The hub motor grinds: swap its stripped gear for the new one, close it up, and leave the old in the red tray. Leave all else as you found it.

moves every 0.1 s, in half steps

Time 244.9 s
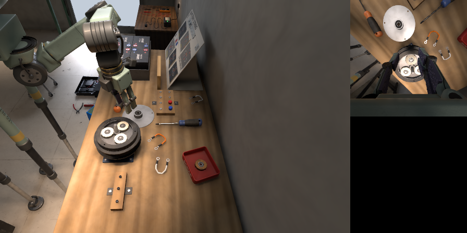C547 R464615373509599511579500438046e433574449

R514514558506558497500e495536554
R513518552509560492500e489532555
R510522547511560484500e485526551
R505524542512558478500
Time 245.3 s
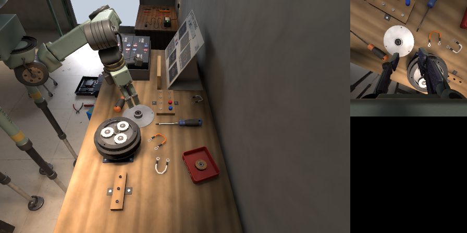C547 R466619384522597510545499411046e431581461

R505530538513556471500
R504536534510554468500
R503540530507552468500
R503546530505552469500
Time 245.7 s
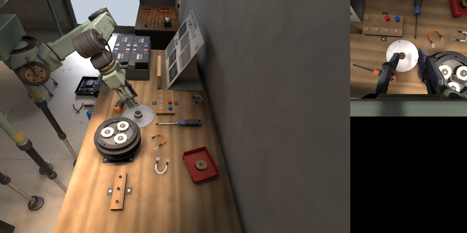C547 R467627391547588503506500400046e425588475

R504554532501556471500
R503554528498552478500
R502546522498540488500
R501534516499526496500
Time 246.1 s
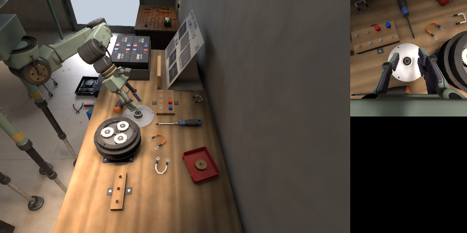C547 R468637397556581484473500404046e413605491

R501522508500512500500
R501514504500504500500
R500508500
hold
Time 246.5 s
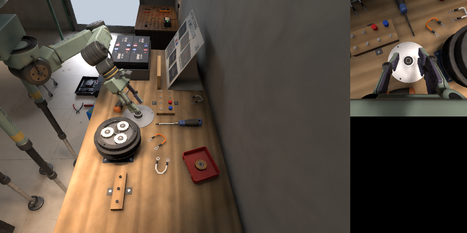C547 R468640397556581482469500405046e410609494

R500500500
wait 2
R500510500500500500510
R500524500
R500536500
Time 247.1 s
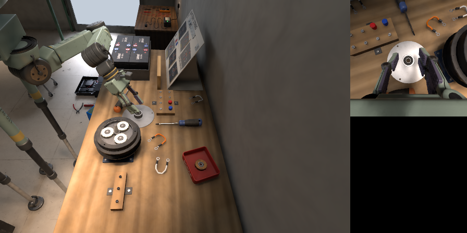C547 R468642397556581482469500405052e410610494

R500542502
R500534502
R500522500
R500512498
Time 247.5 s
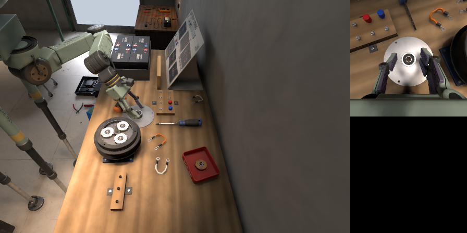C547 R468649398556581482469500405056e410614495

R500508500
hold
hold
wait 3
R500500500500500500460
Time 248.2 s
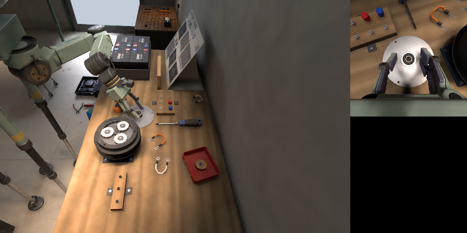C547 R468650398556581482469500405056e410615495

R500500500500500500460
R500500500500500500460
R500500500500500500460
R500500500500500500460
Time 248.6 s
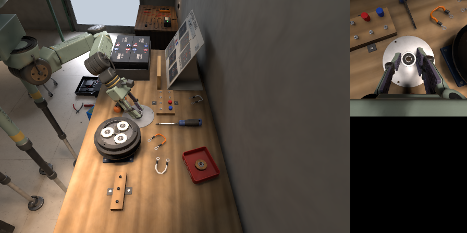C547 R468650398556581482469500405038e410615495

R500500500500500500490
R500500500500500500490
R500500500500500500490
hold
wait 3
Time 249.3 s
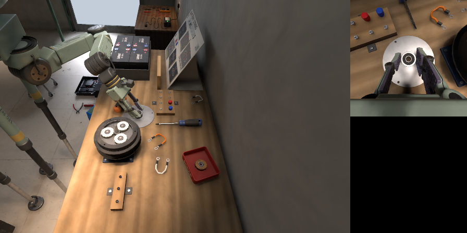C547 R468650398556581482469500405037e410615495

R500488500
R500472500
R500452500
R500434498
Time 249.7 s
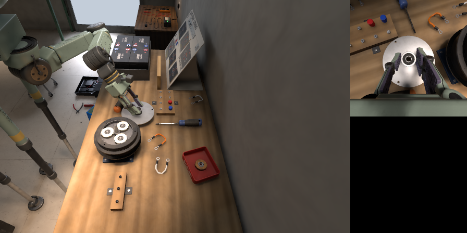C547 R468643398556581482469500405037e410612494

R500414498
R500404500500502500500
R500412498500504500500e505466493
R499426492500506500500
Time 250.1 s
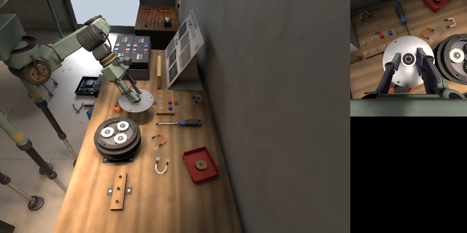C547 R468624397555581481467500406037e411603492

R494446477500508500500
R489460459500508498500
R482466434500512498500
R476468413500516500500
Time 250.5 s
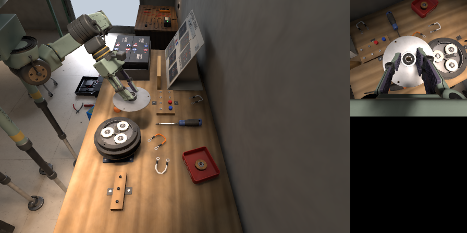C547 R465616386554581477460500408037e416596487

R475474403500518500500
R472482401498516500500
R472490401498516500500
R475492405500514498500e544474429
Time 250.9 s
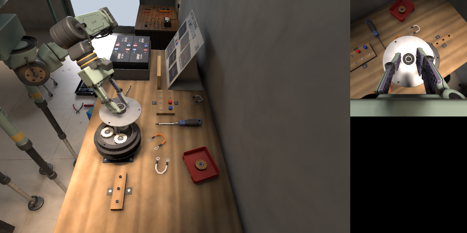C547 R459612365550581470449500414037e427587472

R481496428500510498500
R486500458
R495502481498502500500
R497506492498502500500
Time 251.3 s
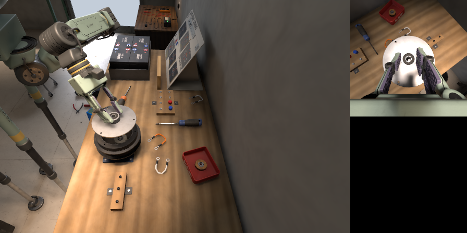C547 R456612356550581468446500416037e431584463

R499508496
R500508500
R500508500
R500508500
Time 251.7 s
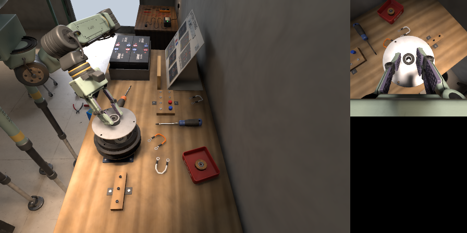C547 R456615356550581468446500416037e432585464

R500506500
hold
hold
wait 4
R498502500
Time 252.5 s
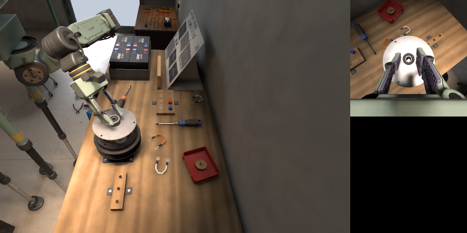C547 R456615356550581468446500416037e432586464

R498506500
R500508500
R500510500
R500510500
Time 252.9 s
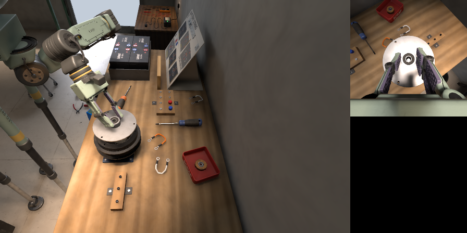C547 R456617356550581468446500416037e432586464

R500510500
R500510500
R500510500
R500508500
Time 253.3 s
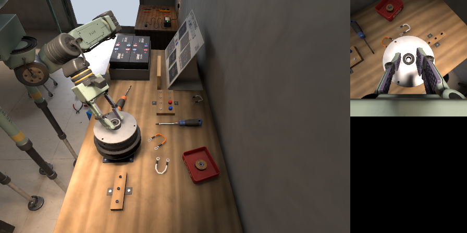C547 R456620356550581468446500416037e432587464

R498508500
R498510500
R500510500
R500510500
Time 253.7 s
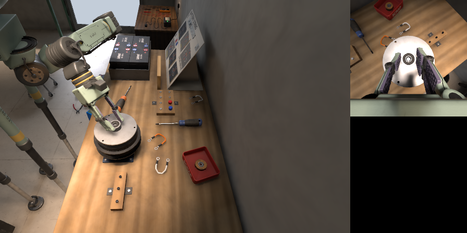C547 R456622356550581468446500416037e432588464

R500510500
R500510500
R500510500
R500510500
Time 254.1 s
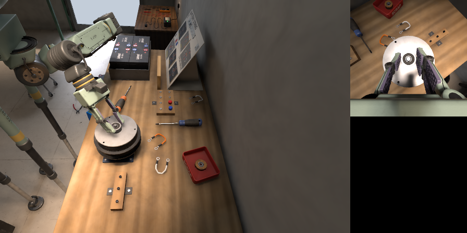C547 R456624356550581468446500416037e433589465

R500510500
R500510500
R500510500
R500506500
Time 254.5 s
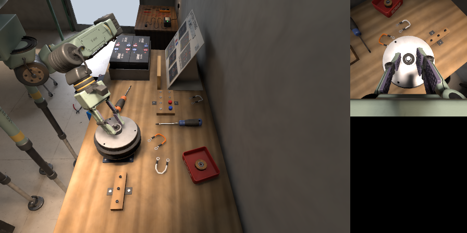C547 R456626356550581468446500416037e433590465

hold
hold
R500500500
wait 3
R500500500500500500510
hold
